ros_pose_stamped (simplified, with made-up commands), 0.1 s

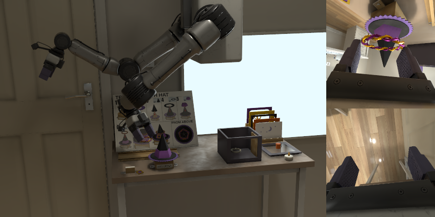R 725 -170 411, 50 0 -87, 0 -100 0, 94. L 295 -23 134, -42 44 -80, -72 -69 0, 69. Base. Camera 399 1548 628, -11 -97 -23, -99 13 -3
right_pose: {position: {x: 0.7254, y: -0.1698, z: 0.4106}, orientation: {x: -0.966, y: 0.002, z: -0.259, w: 0.001}}
right_gripper: {position: 0.0940}
left_pose: {position: {x: 0.2948, y: -0.0234, z: 0.1341}, orientation: {x: -0.872, y: 0.370, z: 0.293, w: 0.126}}
left_gripper: {position: 0.0691}
base: {forward: 0.0000, left: 0.0000, turn_left: 0.000}

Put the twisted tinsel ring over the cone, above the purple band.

right_pose: {position: {x: 0.7253, y: -0.1699, z: 0.4104}, orientation: {x: -0.966, y: 0.002, z: -0.259, w: 0.001}}
left_pose: {position: {x: 0.2786, y: -0.0124, z: 0.1633}, orientation: {x: -0.839, y: 0.438, z: 0.287, w: 0.150}}
left_gripper: {position: 0.0670}
